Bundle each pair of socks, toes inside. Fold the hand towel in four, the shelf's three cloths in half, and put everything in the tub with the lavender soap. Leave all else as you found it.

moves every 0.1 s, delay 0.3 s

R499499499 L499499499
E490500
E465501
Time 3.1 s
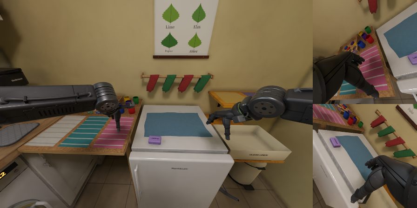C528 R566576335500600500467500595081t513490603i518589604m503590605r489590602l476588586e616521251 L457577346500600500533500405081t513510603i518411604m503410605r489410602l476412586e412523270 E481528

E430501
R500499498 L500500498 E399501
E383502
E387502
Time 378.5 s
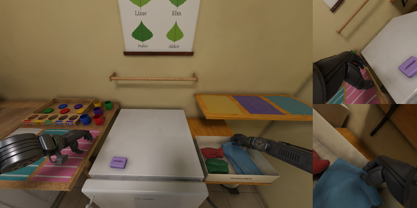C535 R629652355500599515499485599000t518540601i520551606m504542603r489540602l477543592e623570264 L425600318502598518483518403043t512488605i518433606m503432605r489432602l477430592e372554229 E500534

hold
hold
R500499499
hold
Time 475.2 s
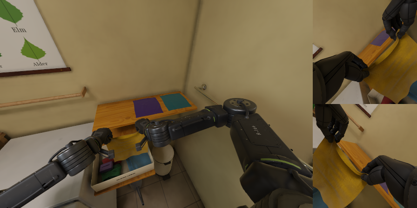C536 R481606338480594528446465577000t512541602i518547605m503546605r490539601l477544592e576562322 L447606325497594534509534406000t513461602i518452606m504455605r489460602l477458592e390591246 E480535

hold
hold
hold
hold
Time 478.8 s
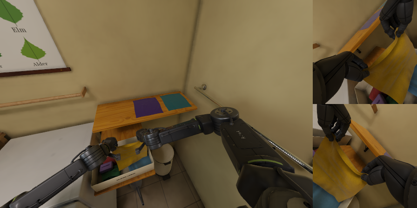C536 R478635345489598516444480580000t512541602i518547605m503546605r490539601l477544592e569573323 L444635333498598519509519402000t513461603i518453606m503456605r489460602l477459592e395599246 E480535

R493517520 L493516519
R493517520 L492517520e508500512
R493517521 L492517521
R493518520500500500500 L492518520
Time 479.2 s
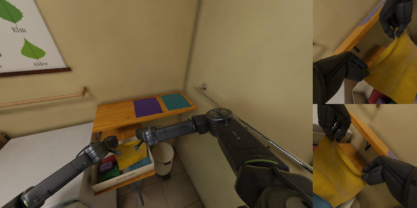C536 R475641353490598514443482580000t512541602i518547605m503546605r490539601l477544592e564576323 L442641340499599517509517402000t514461603i519453606m503457604r489461602l477459592e398600250 E480535

R493518519 L493518518
R495518514 L495519513
R497519509e487510498 L497519509
R499521502502500502500e492514496 L499521503503500501500
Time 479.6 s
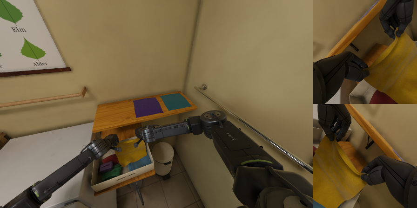C536 R473647359490598514443483581000t512541602i518547605m503546605r490539601l477544592e560578323 L439646347499599517509517402000t514461602i519453606m503457604r489461602l477459592e401600253 E480535

R501522498504500503500e496518494 L501522498505500501500t500490496i498511496m500502499
R502522494505500504500 L502522494506500501500t500496498i498508497m500501500
R503520492506500504500 L503520491506500500500
R505517488505500503500 L504517488506500500500
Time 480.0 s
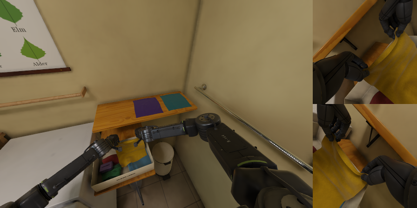C536 R472654363490598514443482581000t512541602i518547605m503546605r490539601l477544592e556582322 L438653351499598518509518402000t514461602i519453606m503457604r489461602l477459592e404602254 E480535

R506515485505500503500 L505515484506500501500
R508512480505500503500 L506512479506500501500
R508510478505500503500 L508510477505500501500
R507506482 L506506483504500500500
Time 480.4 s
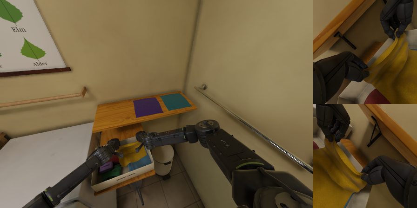C536 R472661361486597520444475579000t512541602i518547605m503546605r490539601l477544592e557589319 L439660349498597524508524403000t513461602i518453606m503457605r489461602l477459592e406607250 E480535

L504503490
hold
hold
hold
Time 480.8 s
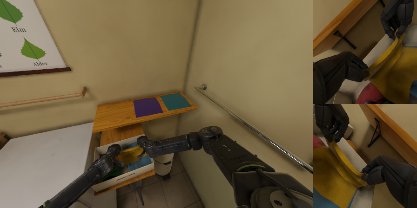C536 R474664355483595525445470578000t512541602i518547605m503546605r490539601l477544592e561595316 L441664343497595530508530405000t513461602i518453606m503457605r489461602l477459592e406612244 E480535

hold
hold
R501504497501500501500 L502502494501500500500
R502509495e498506497 L504505490502500500500
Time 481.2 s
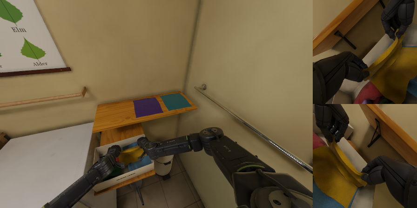C536 R475665354483595525445469578000t512541602i518547605m503546605r490539601l477544592e562595316 L441664342498595531508531405000t513461602i518453606m503457605r489461602l477459592e406612243 E480535

R502513493502500502500e498509495 L505508486
R502514492 L505510485502500500500
R502515492503500502500 L505511485503500501500
R502515492 L505511486503500501500
R502516493503500502500 L505512486503500501500e504507489
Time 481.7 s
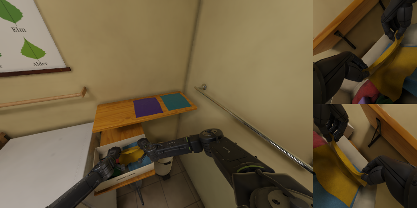C536 R475668353481594527446467577000t512541602i518547605m503546605r490539601l477544592e562597314 L442666339498595532508532406000t513461602i518453606m503457605r489461602l477459592e407614239 E480535

R502515494503500502500 L505511487503500500500
R502511495 L503508491
hold
L501501498
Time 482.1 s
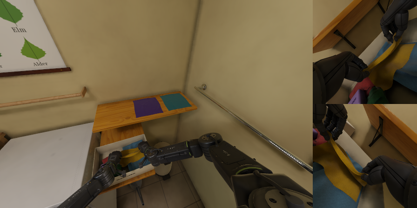C536 R475673351479593529446464576000t512541602i518547605m503546605r490539601l477544592e561602311 L444670335497593535508536407000t513462602i518453606m503457605r489461602l477459592e408617235 E480535

hold
hold
hold
R500501499t503512494i499490496r500501501 Lt500496499i499507498r500499500
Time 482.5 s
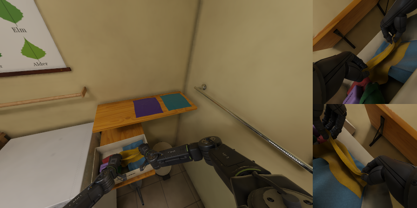C536 R476675350478593531447462576000t512541602i518547605m503546605r490539601l477544592e561603310 L444672333497593537508537407000t513462602i518453606m503457605r489461602l477459592e408618234 E480535

R500503499499500499500t502503498i499494498m500499499r500505501l499503500 L500500499499500500500t500501500i500504498m500498500r500496500l500496500
R500504499498500499500t501492502i499500500m500503500r500509501l499507500 L500500499498500500500t500507501i500499499m500494500r500493500l500494500
R501503498498500499500t500489502i500502500l500505500 Lt500508502m500495500r500493500l501494500
R501502498498500499500t501485503i500505500m500506501r500509501l500507500 L500499498498500500500t500511502i500495500m500493501r500492500l500491500
R501500498497500498500t500491502i500504500m500503501r500504501l500504500 L501499498497500499500t500506501i500496500m500496500r500494500l500495500
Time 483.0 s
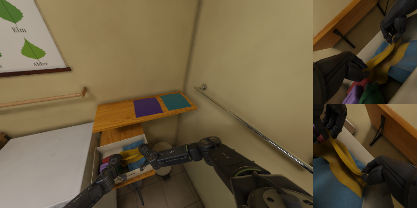C536 R476676350479593530446464576000t512539602i518547605m503547605r490543601l477546592e561603310 L444672333497593536508536407000t513463603i518453606m503455605r489458602l477456592e408618235 E480535

R500499498497500498500t500494500i500505500m500505500r500506500l500506500 L501499497496500499500t500506500i500495500m500495500r500493500l500494500
R500499497497500498500t500498500i500502500m500502500r500503500l500503500 L501499498496500500500t500502500i500498500m500498500r500496500
R501500497497500498500t500497500i500504500m500504500r500505500l500505500 L501499497496500500500t500504500i500496500m500496500r500495500l500494500
R501499497497500497500t500498500i500502500m500502500r500502500l500502500 L501499497496500500500l500496500
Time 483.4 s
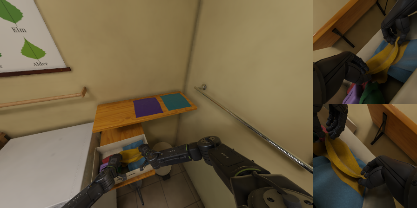C536 R476677350481594527446467577013t512526605i518551605m503552605r489551602l477553592e561603311 L444672333498594533508533406012t513473604i518449605m503448605r489449602l477448592e408617235 E480535

R501499497497500497500t500496500i500504500m500504500r500504500l500504500 L502499497496500500500t500505500i500495500m500496500r500495500l500495500
R501499497497500498500t500498500i500502500m500502500r500502500l500502500 L502499497496500500500t500502500i500498500r500498500l500498500
R501499496497500498500t500495500i500505500m500504500r500505500l500505500 L502499497496500500500t500504500i500496500m500496500r500496500l500496500
R501499496497500498500m500503500 L502498496496500499500
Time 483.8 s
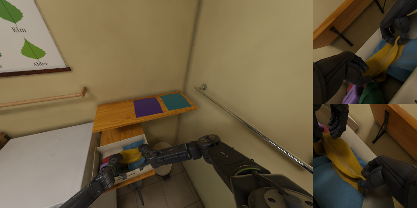C536 R476677349483596524445471578018t513524605i518555605m503555605r489555602l477557592e560602312 L444672332498596529508529405018t513476604i518445605m503445605r489445602l477443592e407616236 E480535

R501499497t500497500 L501498497
Ri500501500
hold
hold
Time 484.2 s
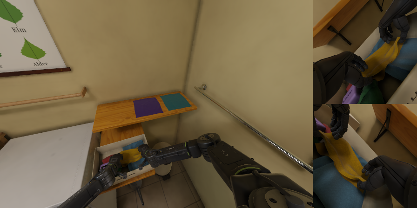C536 R476677348485597521444475579027t512519605i518559605m503559605r489560602l477561592e560601313 L445672331498597524509524403026t513480604i518441605m503441605r489441602l477439592e407615237 E480535

hold
hold
R500499499
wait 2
R501495496498500499500t500499500i500501500m500502500r500501500l500501500 L501496496498500500500t500502500i500499500m500499500r500499500l500498500
R502490492496500497500t500498500i500502500m500503500r500502500l500502500 L503492493496500500500t500503500i500497500m500497500r500497500l500497500
R503483492495500496500e502483510 L503486493494500500500
R503478493495500496500t500498500i500502500m500502500r500502500l500502500e503480512 L503481495494500500500t500503500l500498500
R503469497496500497500t500497500i500502500m500502500r500502500l500502500e506476513 L502472498495500500500i500498500m500498500r500498500l500498500
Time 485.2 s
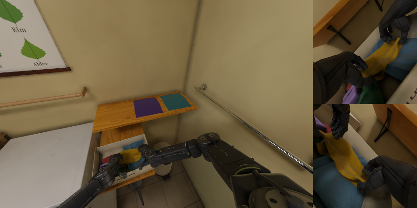C536 R476676348486597520444476579028t512519605i518560605m503560605r489561602l476562592e560600313 L445672331498597523509523403028t512481604i518440605m503440605r489440602l477438592e406615237 E480535

R504461498497500498500i500502500r500502500l500502500e510475512 L503463501496500499500t500503500i500498500m500498500r500498500l500497500
R505453501497500498500t500497500i500503500m500503500r500503500l500503500e513470512 L504455504t500503500i500497500m500497500r500497500
R507449501e514468511 L505451506497500500500l500498500
R509447504497500498500t501497500i500503500m500503500r500503500l501503500e515465511 L508450509497500500500t500503500i500497500m500497500r500497500l500497500
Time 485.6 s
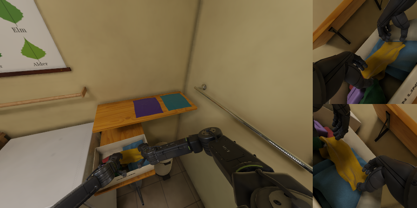C536 R477670345490598514443482581033t512517605i518562605m503563605r489563602l476564592e562594316 L446666329498599517509517402034t512484604i518437605m503437605r489437602l477435592e404612239 E480535

R512447507497500498500e517464509 L511451513496500500500
R517447513496500497500t500496500i500503500m500503500r500503500l500503500e520462507 L516451518496501500500t500503500i500497500m500497500r500497500l500497500
R523446519496500497500t500498500r500502500e523460504 L521450524496501500500
R528446525496500497500t500497500i500503500m500503500r500503500l500503500e525459501 L526451529496500499500t500503500i500497500m500497500r500497500l500497500e518478546
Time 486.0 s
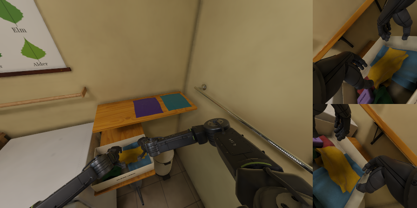C536 R479654346492599512443486581039t512514605i518565605m503566605r489566602l477568592e567584320 L447651331499599514509514401040t512487604i518435605m503434605r489434602l477432592e401607244 E480535

R531448529496500498500e525461498 L528452533495500499500e519466552
R531452532496500498500t500496500i500503500m500503500r500503500l500502500 L529456536495500499500t501503500i500497500m500497500r500497500l500497500e518454554
R530457534496500497500t500498500 L527460537495500500500l500499500e519446552
R529463537496500497500t500497500i500502500r500502500l500502500 L525465539496500500500t500502500i500498500r500498500l500499500e522442548
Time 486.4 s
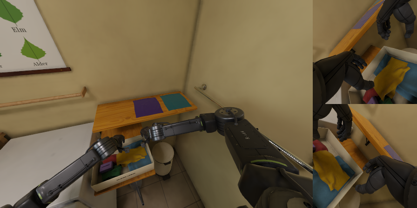C536 R486636352495600507443491582045t513511605i518568605m503569605r489569602l477571592e574571322 L453635338499600509509509401046t512490604i518432605m503431605r489431602l477429592e404601255 E480535

R528467540496500497500i500502500m500502500r500502500l501501500 L523468542496500500500t500502500i500498500m501498500r500498500l500499500e528442543
R528471544496500497500l500501500 L521470547496500499500e536445539
R527473548496500497500t500498500i500502500r500502500l500501500 L520472551495500499500t500502500m500498500l500499500e547455534
R524477549496500497500t500499500 L517476551496500499500e555467530
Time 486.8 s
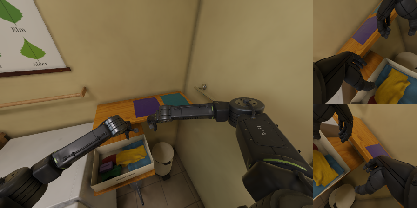C536 R498620364498600502442497582052t513507605i518571605m503571605r489572602l477574592e582558320 L464620352500600502509502400051t513493604i518429605m503429605r489428602l477426592e412580276 E480535

R520482546496500497500l500501500 L515482548496500499500e561473525
R514490538 L511490539497500500500e559481518
R507497530498500498500 L507497531498500500500e556488512
R502507522 L503508523e550497506
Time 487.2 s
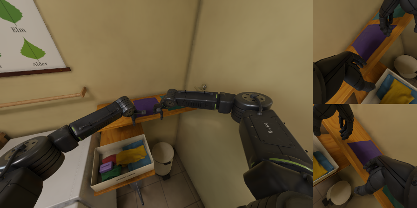C536 R506612379501600497442503582055t513506605i518573605m503573605r489574602l477575592e581555320 L470612367501600496509496400055t513494604i518427605m503427605r489427602l477425592e424569285 E480535

R499515516 L500516517
R499514510 L499516509
hold
R499502500
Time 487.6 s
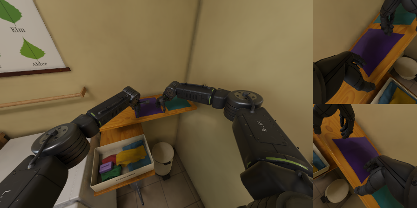C536 R509611390503600494443507582055t513506605i518573605m503573605r489574602l477576592e575555322 L473610379501600492509492401055t513495604i518427605m503426605r489427602l477425592e442563290 E480535

hold
hold
L499500497
hold
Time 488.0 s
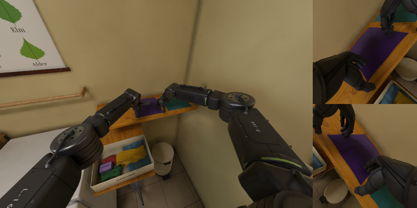C536 R509615393504600494443507582055t513506605i518573605m503573605r489574602l477576592e572557323 L473614382501600493509492401055t513495604i518427605m503426605r489427602l477425592e450564290 E480535

hold
hold
hold
hold
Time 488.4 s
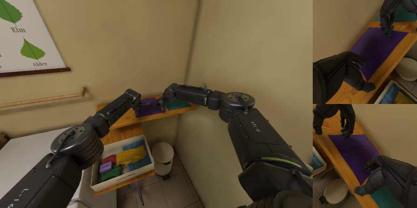C536 R509615393504600494443507582055t513506605i518573605m503573605r489574602l477576592e573557323 L473615382501600493509493401055t513495604i518427605m503426605r489427602l477425592e450565290 E480535

hold
R499499497
hold
hold
R499498498
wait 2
